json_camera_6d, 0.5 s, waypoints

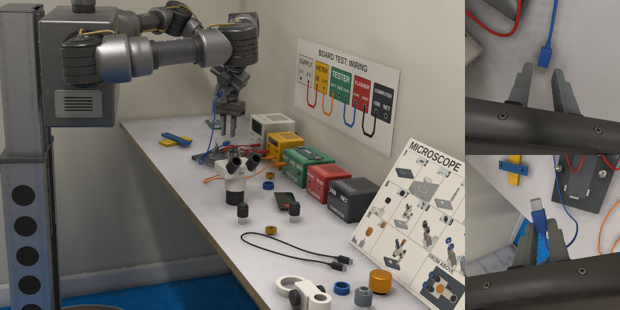R -39 -189 2074, -34 60 72, 79 60 -13, 15. L -16 -80 2403, -4 95 31, -89 -17 42, 26. Base. Camera 716, 3 -95 -31
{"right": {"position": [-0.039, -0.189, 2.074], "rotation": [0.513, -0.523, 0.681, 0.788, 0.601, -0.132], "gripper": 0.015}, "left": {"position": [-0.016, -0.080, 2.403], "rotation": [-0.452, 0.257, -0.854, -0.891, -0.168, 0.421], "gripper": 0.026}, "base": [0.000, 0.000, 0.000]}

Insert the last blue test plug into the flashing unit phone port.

{"right": {"position": [-0.039, -0.189, 2.074], "rotation": [0.513, -0.522, 0.681, 0.788, 0.602, -0.133], "gripper": 0.000}, "left": {"position": [-0.017, -0.050, 2.414], "rotation": [-0.443, 0.264, -0.857, -0.896, -0.164, 0.413], "gripper": 0.000}, "base": [0.000, 0.000, 0.000]}
